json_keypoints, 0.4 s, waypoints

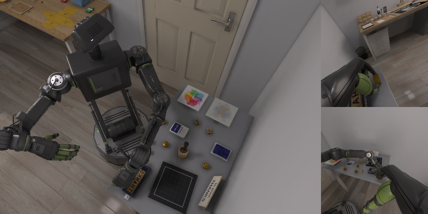R 403 -256 294, -32 51 -80, 85 53 0, 96, tips 15 -12 123, 21 106 124, 4 106 125, -13 107 122, -28 104 102. L 563 -130 44, -25 -17 -95, -53 85 -1, 13, tips 15 -28 124, 16 -67 125, 6 -44 68, -9 -41 60, -21 -40 54. Base. Camera 895 -55 1113, -49 23 -84, 44 90 0
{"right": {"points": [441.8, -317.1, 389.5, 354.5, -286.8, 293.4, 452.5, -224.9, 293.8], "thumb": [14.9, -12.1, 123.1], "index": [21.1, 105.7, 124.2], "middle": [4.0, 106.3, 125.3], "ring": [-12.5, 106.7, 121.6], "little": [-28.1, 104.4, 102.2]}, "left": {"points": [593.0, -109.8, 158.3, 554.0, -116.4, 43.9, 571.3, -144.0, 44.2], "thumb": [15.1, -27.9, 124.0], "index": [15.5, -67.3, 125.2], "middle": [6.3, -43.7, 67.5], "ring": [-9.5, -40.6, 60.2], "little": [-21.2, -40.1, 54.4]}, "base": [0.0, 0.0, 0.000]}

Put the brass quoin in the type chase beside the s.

{"right": {"points": [441.5, -316.2, 389.8, 354.2, -286.1, 293.7, 452.3, -224.1, 294.0], "thumb": [14.9, -12.0, 123.1]}, "left": {"points": [584.8, -80.2, 182.9, 555.1, -104.5, 68.8, 570.1, -118.1, 69.6], "thumb": [15.9, -39.5, 120.7], "index": [17.0, -55.4, 122.1], "middle": [6.4, -43.7, 63.1], "ring": [-10.5, -41.6, 57.1], "little": [-21.3, -41.3, 51.5]}}
